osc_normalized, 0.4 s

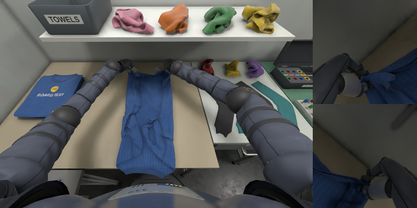R 773 -66 68, 34 5 -94, 93 14 34, 0, tips 16 39 125, 22 53 126, 9 52 128, -13 47 121, -28 49 109. L 773 167 65, 31 -6 -95, -93 20 -32, 1, tips 16 -37 125, 23 -54 126, 8 -52 128, -12 -47 122, -28 -49 110. Base. Head 0 54. Camera 123 0 598, 58 0 -81, 0 -100 0

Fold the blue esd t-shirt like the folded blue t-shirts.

[-0.059, -0.003, 0.239, 0.036, -0.233, -0.001, 0.99, 0.000, 0.000, 0.000, 0.000, 0.000, 0.000, 0.000, 0.000, 0.000, 0.000, 0.000, 0.000, 0.000, 0.000, 0.000, -0.057, -0.002, 0.251, -0.047, -0.274, 0.052, 1.00, 0.000, 0.000, 0.000, 0.000, 0.000, 0.000, 0.000, 0.000, 0.000, 0.000, 0.000, 0.000, 0.000, 0.000, 0.000, 0.000, 0.000, 0.000, 0.000, 0.000]
